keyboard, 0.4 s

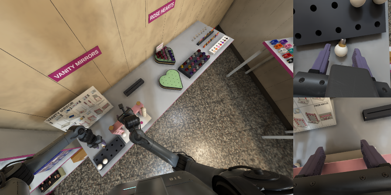R -173 709 167, -43 78 45, 71 0 70, 80. L -385 918 -64, 16 93 -34, -90 0 -44, 51. Base. Head -10 68. Camera 988, 0 93 37, 100 0 0

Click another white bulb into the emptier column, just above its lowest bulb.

L> a1 f40 w1 k4 l2 x4
